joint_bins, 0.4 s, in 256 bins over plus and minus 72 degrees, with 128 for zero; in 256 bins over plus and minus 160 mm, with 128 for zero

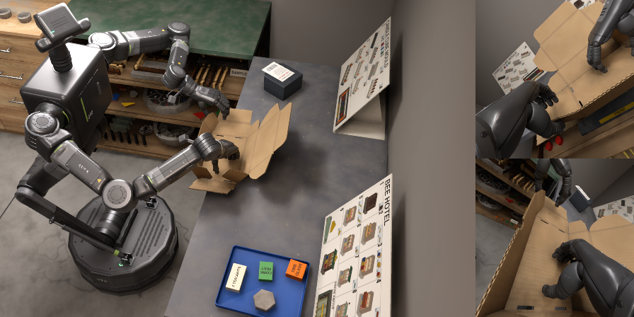R joints 71 23 -58 76 84 -74 -33, 553 -41 17, 1 1 -100, 23 97 1, 62, tips 14 7 124, 21 84 125, 4 84 125, -12 87 122, -28 88 109. L joints 75 50 -78 130 24 -83 78, 487 153 53, 33 0 -94, -94 1 -33, 41, tips 14 -18 125, 21 -74 126, 4 -74 125, -12 -75 122, -27 -77 109. Torso joints 266. Base. Camera 873 -1065 1250, -16 64 -75, 97 23 -2

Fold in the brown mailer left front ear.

128 128 128 128 128 128 128 124 128 121 128 128 131 128 128 130 128 128 128 128 128 128 128 136 111 130 104 150 126 117 106 129 128 128 128 128 128 128 128 128 128 128 128 128 128 128 128 128 128 128
